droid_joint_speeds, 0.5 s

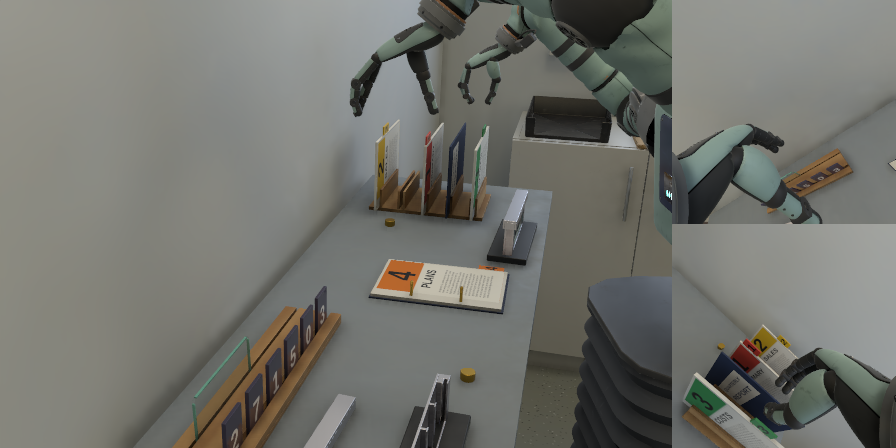R joints -21 68 69 105 118 -118 46, 285 -609 238, -1 5 -100, 95 -30 -2, 22, tips 13 22 104, 18 57 105, 3 57 105. L joints 131 39 -85 92 121 -99 113, 483 -40 343, 0 0 -100, -100 0 0, 81, tips 13 10 103, 18 -89 104, 3 -90 105. Torso joints 238. Base. Camera 535 1004 571, 2 -93 -35, -100 -3 1

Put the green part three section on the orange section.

[0.07, -0.29, -0.07, 0.13, -0.22, 0.08, -0.25, 0.72, 0.000, 0.000, 0.000, 0.000, 0.000, 0.000, 0.000, 0.000, 0.000, 0.00, 0.00, 0.00, 0.00, 0.00, 0.00, 0.00, 0.00, 0.000, 0.000, 0.000, 0.000, 0.000, 0.000, 0.000, 0.000, 0.000, 0.000, 0.000, 0.000, 0.000]
